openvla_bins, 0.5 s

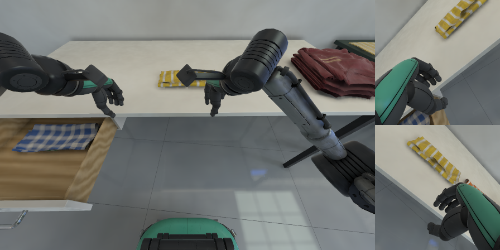R 75 -58 398, 0 59 81, -11 -80 58, 36, tips 15 22 124, 21 72 125, 4 72 125, -12 72 122, -27 74 109. L -229 -55 398, 0 60 80, -9 80 -59, 36, tips 15 -22 125, 21 -72 125, 4 -72 126, -12 -73 121, -27 -75 109. Base. Head 0 35. Camera 1152, 0 -62 -79

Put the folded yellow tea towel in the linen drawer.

142 83 164 130 124 125 96 128 128 128 128 128 128 128 128 128 128 128 128 128 128 128 163 82 166 130 131 131 96 128 128 128 128 128 128 128 128 128 128 128 128 128 128 128 128 128 128 128 128
